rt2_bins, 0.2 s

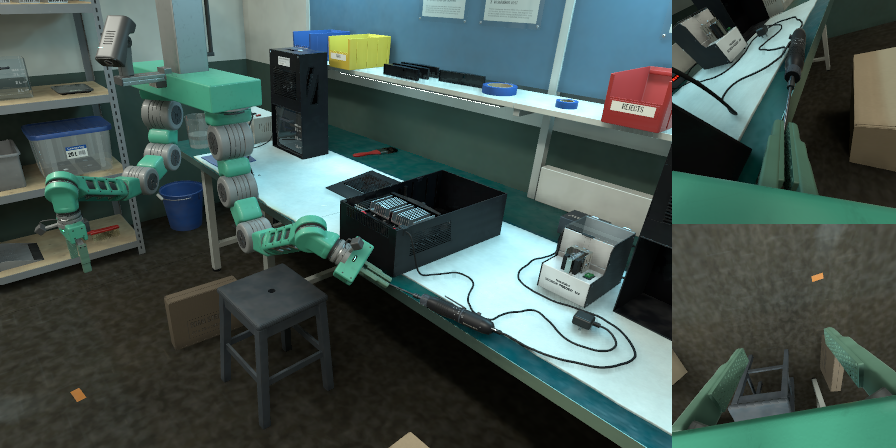R 470 78 684, 0 0 -100, 0 -100 0, 104. L -20 909 779, -40 81 -43, 81 10 -58, 4. Base. Camera 799 1557 1454, -62 -65 -44, -72 69 1

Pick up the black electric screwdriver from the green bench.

0 128 128 128 128 128 128 0 129 109 128 127 128 130 255 128 128 128
